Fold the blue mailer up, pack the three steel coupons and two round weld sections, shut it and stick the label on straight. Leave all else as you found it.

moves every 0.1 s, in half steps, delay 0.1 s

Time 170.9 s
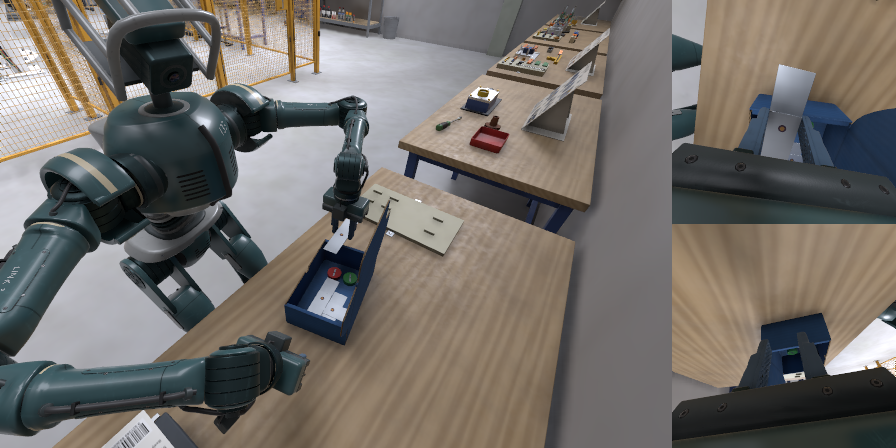C541 R484640319523583551408501539034e397592285 L509643402499600500589501455037e516588476

L461500403500492500500e497498396
L462504405499492498500e492502402
L468522413497494499500e486512411
L476546429497496499500e485526431
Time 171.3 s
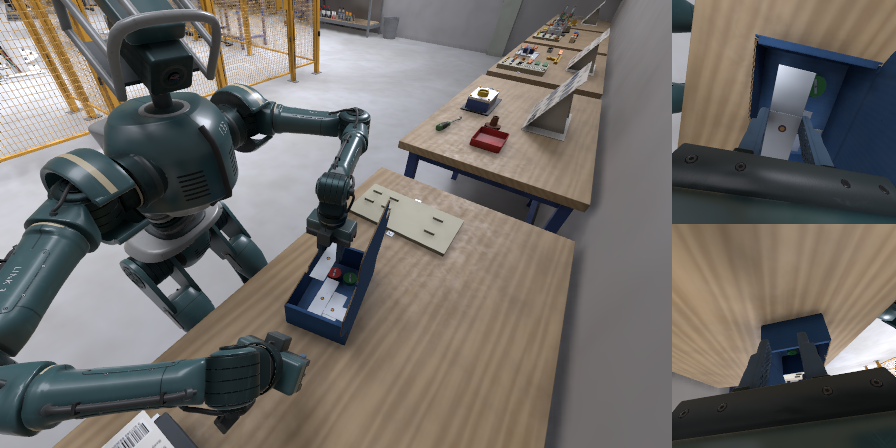C541 R484640319523583551408501539034e397592285 L500643381500600501592501460037e515588454

L489576459e489538462
L500594486e493546486
L504586499e495544496
L502566503e497532502
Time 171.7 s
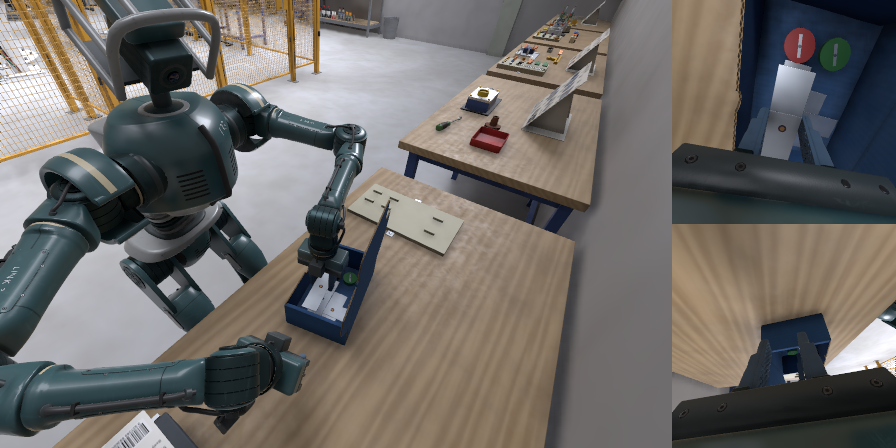C541 R484640319523583551408501539034e397592285 L497660371499600500592501462037e512598443

L501536502
L501512502
hold
hold
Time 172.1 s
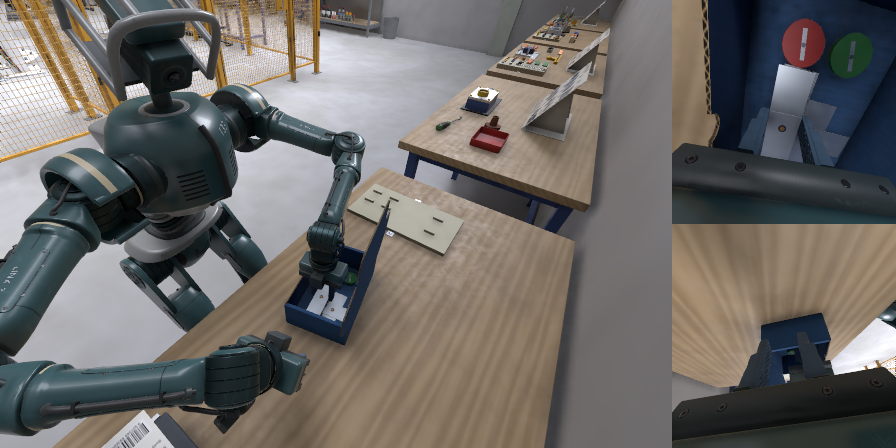C541 R484640319523583551408501539034e396592285 L497667371500600499592500462037e512600443

L501502502500500500510
hold
hold
L500502500
hold
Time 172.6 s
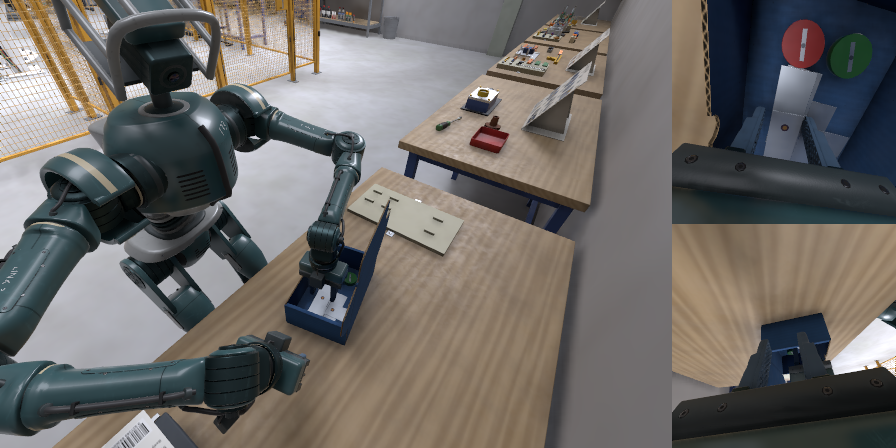C541 R484640319523583551408501539034e396592285 L497667371500600499592500462047e512600444

hold
R500496500 L500498500
R500486500e502484499 L500488500e499488498
R500472500e502468499 L500474500e499472498
R500460500e502458499 L500460500e499460498
R500452500e500454500 L500450500e499454498
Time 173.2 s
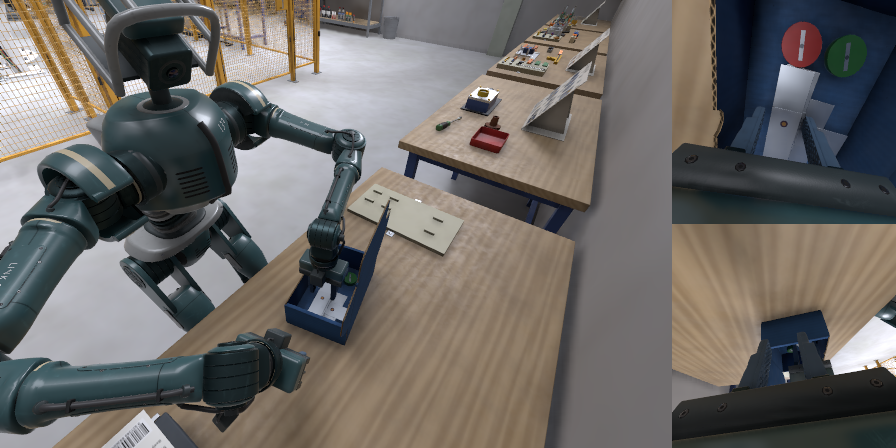C541 R484637319523583552408501539034e396589285 L498664371500600500592500462047e512597443

R500446500e502452499 L500444500e501448497
R500450500e500456500 L500450500e500454500
R500456500e500458500 L500456500e500458500
R500458500e500458500 L500458500e499458498
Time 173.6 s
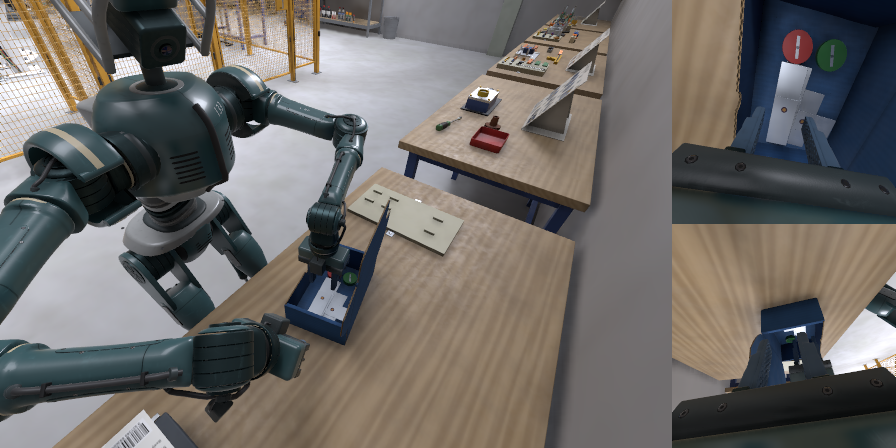C541 R484625319523583551408501539034e396577285 L497652371500600499592500462047e512584444

R500456500e500456500 L500456500e499456498
R500456500e500454500 L500456500e499456498
R500456500e502454499 L500456500e499456498
R500454500e502454499 L500456500e499454498
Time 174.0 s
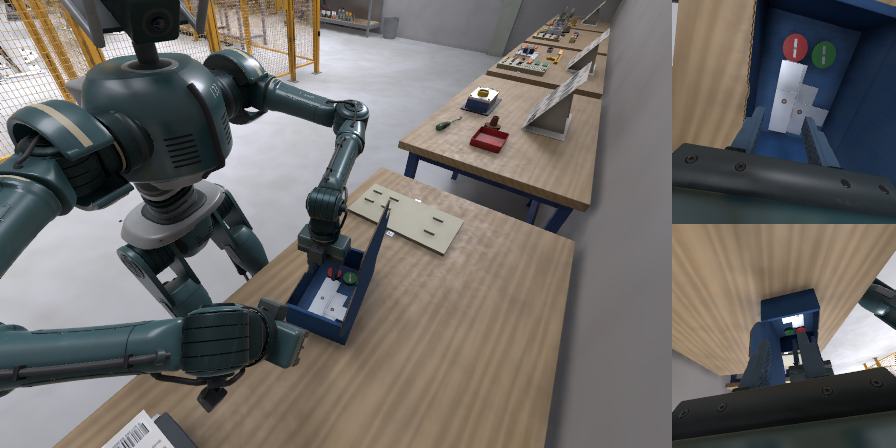C541 R484615318523583551408501539034e396567285 L497642371500600500592500462047e512575444

R500458500e500456500 L500458500e499456498
R500468500e502458499 L500468500e499462498
R500484500e503474501 L500484500e499478498
hold
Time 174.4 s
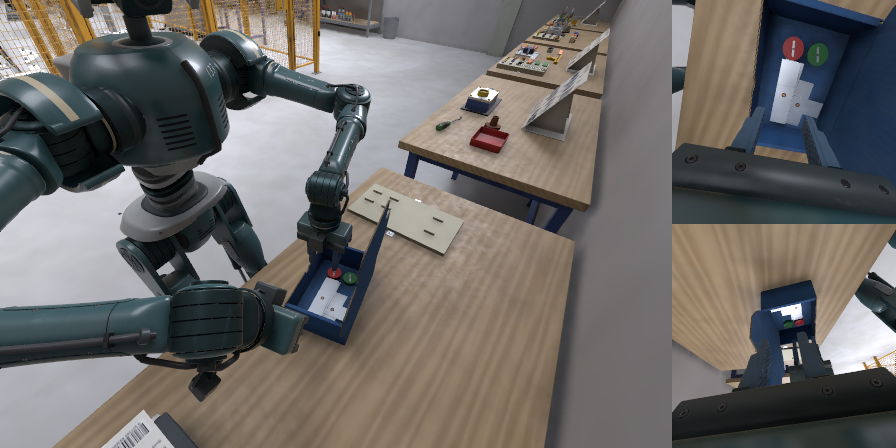C541 R484608319523583551408501539034e396560285 L497635371500600500592500462047e512568443

hold
hold
hold
hold
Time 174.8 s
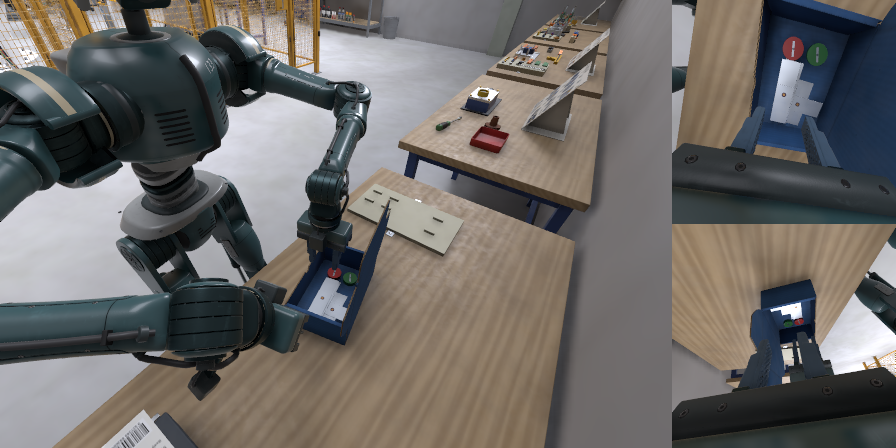C541 R484607319523583552408501539034e397559285 L497634371500600500592500462047e512567443

R531532513501498502500 L516486535498500501486
R563562523 L531474571495500503500
R590558519 L541472586493500504500
R594532504500500500500 L540472584495500503500
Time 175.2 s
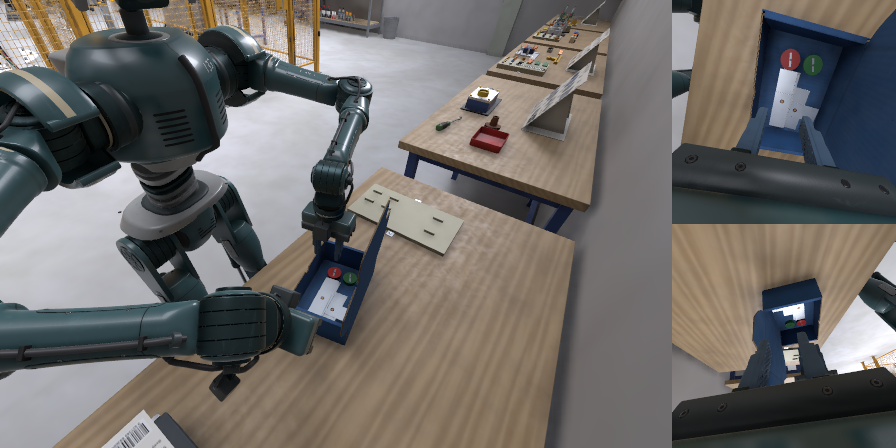C541 R493615322521582553407500538034e409563288 L502631381498600497592500462033e515565458

R558514497 L537470584495500503500
R519504497 L537470584495500503500e497478603
L537470584495500503500e489480599
L539468580495500503500e483484593
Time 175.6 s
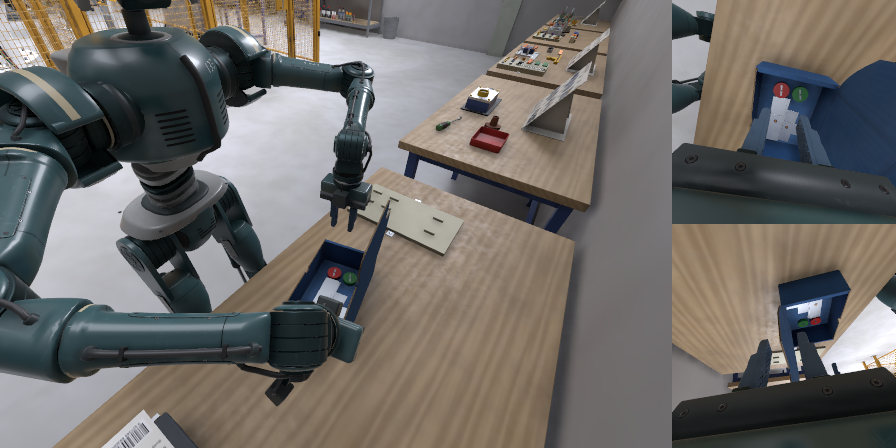C541 R503618321521582553407500538034e417565290 L510624399497600492592500462033e515561480

L550466567493500504500e482480577
Re500496500 L563460547492500503500e488482554
L573452516494500502500
L576452488495500503500
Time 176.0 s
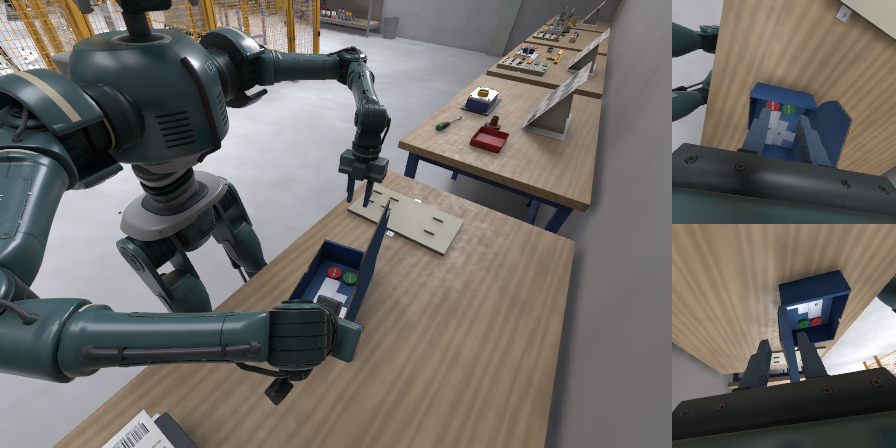C541 R503618322522582553407500538034e417565290 L520617411495599487592500461033e512558491

L580468465
L576482456
L548494470
L517498489499498498500
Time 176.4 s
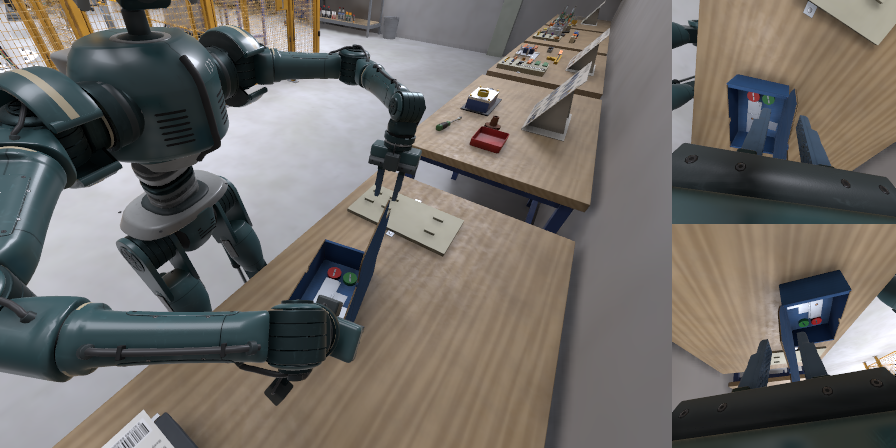C541 R504618321522582553408500538034e417564290 L537610405493599485592501461033e514557483

hold
hold
hold
hold
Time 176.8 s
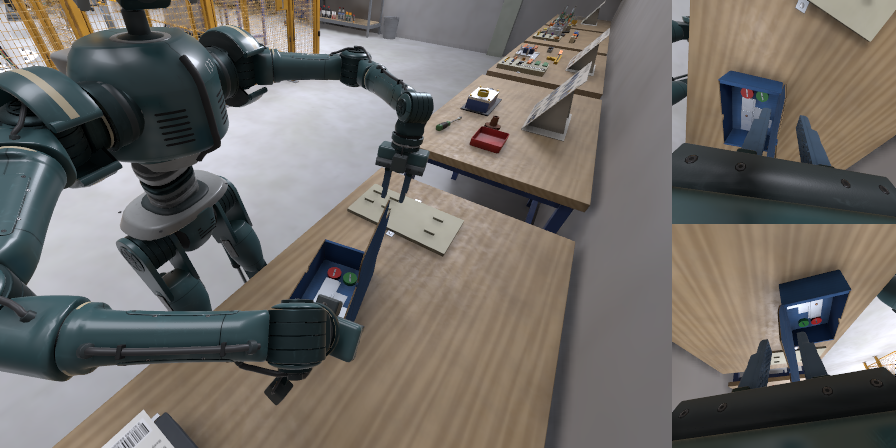C541 R504618321522582553408500538034e417564290 L539610404493599484592500462033e515557482

L500502500
hold
hold
hold
R507526517 L497532495
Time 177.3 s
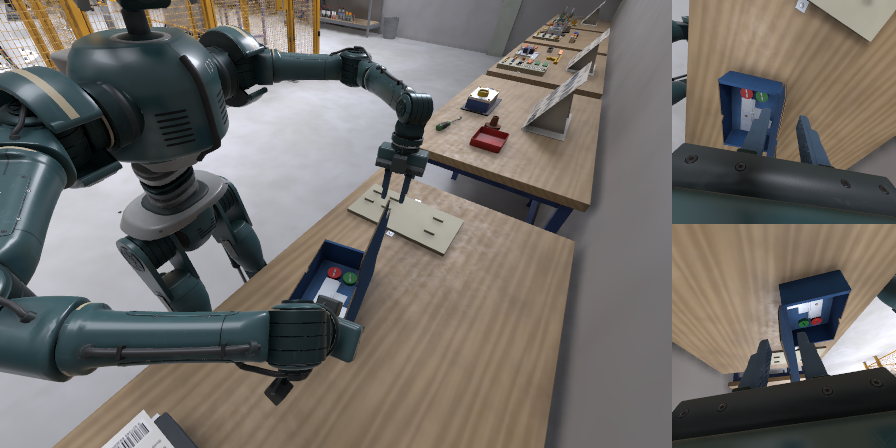C541 R504618321522582553408500538034e417564290 L539610404493599484592500462033e515557482

R515552533 L495562489
R520564540 L495576489e501528487
R517558537 L495568489e501520487
R508536523 L496542493e500514493
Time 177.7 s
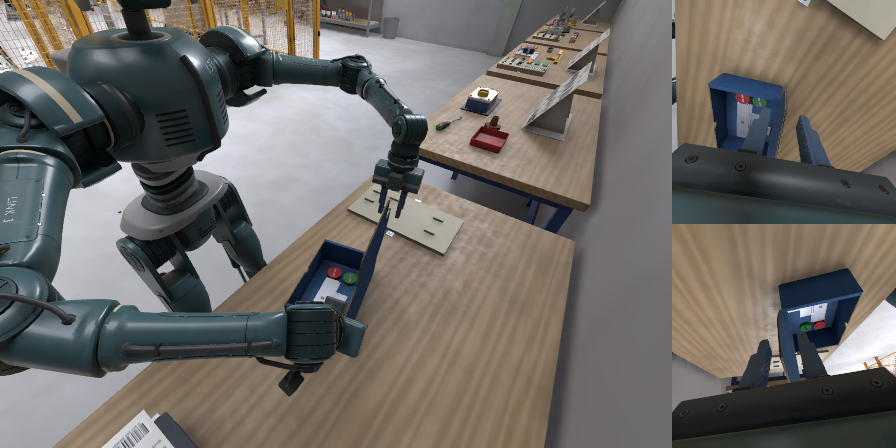C541 R507629328521582553407500538034e420568292 L538623402493599485593500462033e515561480

L499514498
hold
hold
hold
hold
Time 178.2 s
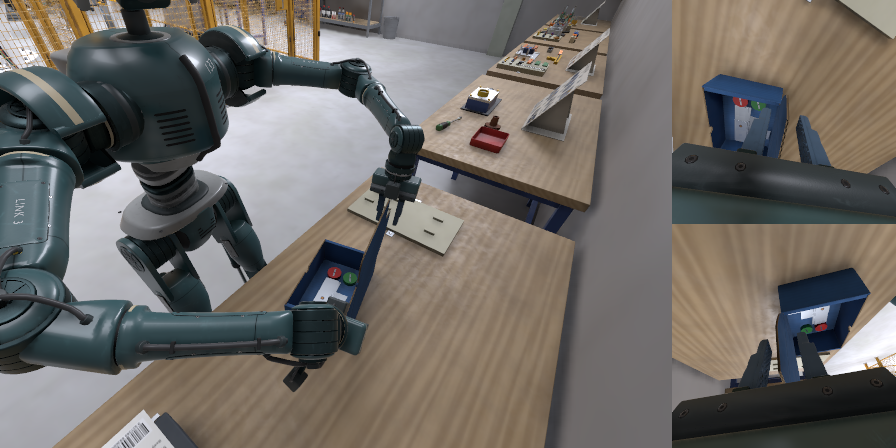C541 R507632330522582553408500538034e422570293 L538626401493599484593500462033e515563479

L500498500
hold
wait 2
R500498500500500500466 L501500502500502500466
hold
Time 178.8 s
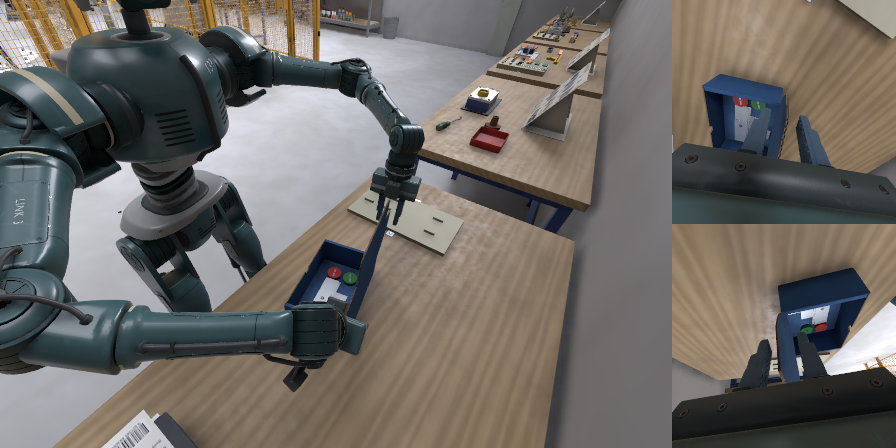C541 R507631330522582553408500538034e422570293 L538626401493599484593500462033e515563479

R500500500 L500500500500500500500
hold
hold
hold
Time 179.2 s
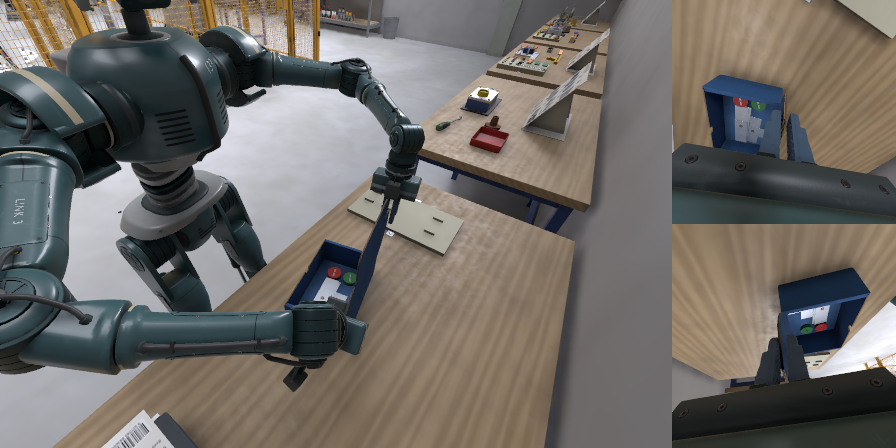C541 R507631330522582553408500538004e422570293 L538626401493599484592500462003e515563479

hold
hold
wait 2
R493500504502514499500 L494500502501484502500
R487500506502530499500 L488500503500468500500
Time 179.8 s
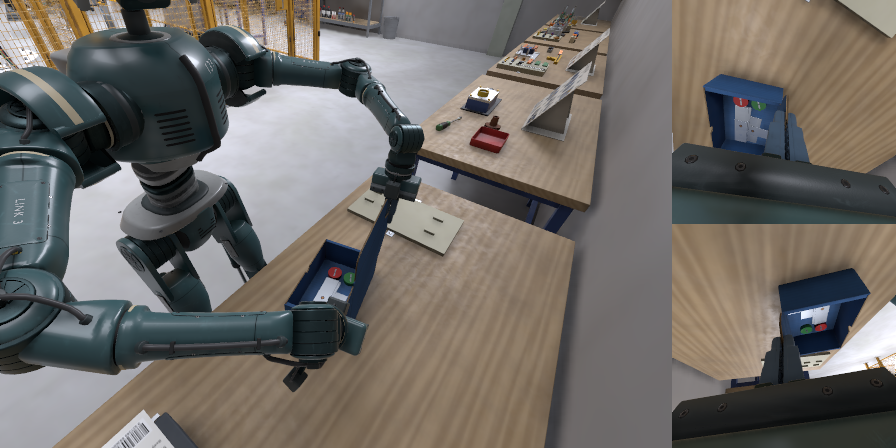C541 R507631330522582552408500539002e421570293 L538626401494599484593500463002e515563480

R485500510501538497500 L483500504500462500500
R485500510502538499500e464482483 L485500503501462502500
R488500511502536499500 L484500501501462502500
R489500512502536499500 L484500501501460502500
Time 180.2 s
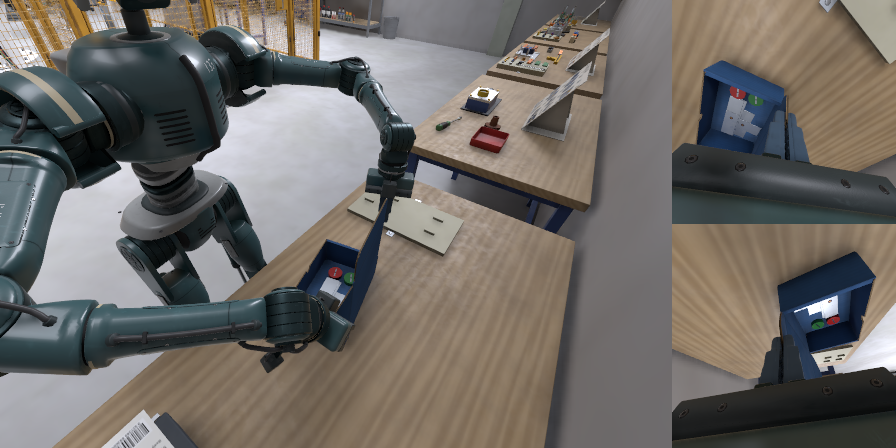C541 R504631332536582544423500563002e413567289 L535626402499598483599499489002e514563483

R489500512502538499500 L483500500501460502500
R490500514502538499500 L484498498501462502500
R491500516502538499500 L485498496501462502500e502490496
R491500516500538500500 L485498496501462502500
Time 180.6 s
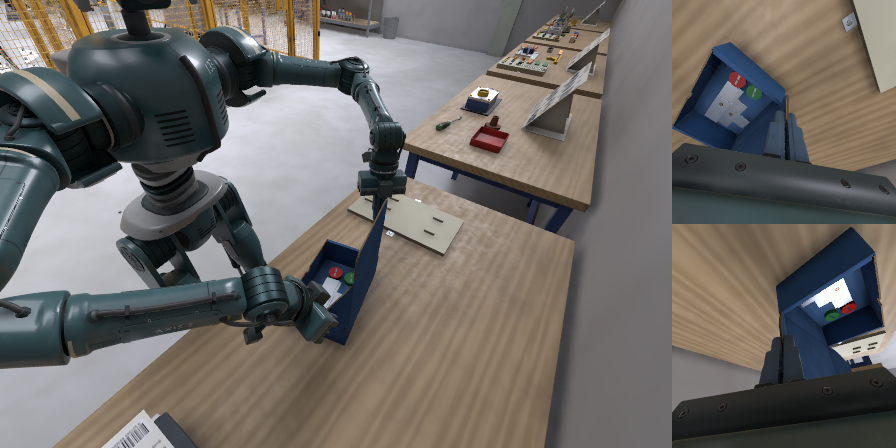C541 R502631334547582532444500583002e409565288 L531626402504598483598499518002e514563484

R493500514500536500500 L484498494501462502500
R494502516500536500500 L484498494501462502500
R496502515500538500500 L486500493501462502500
R497500517500538500500 L487498492500462500500
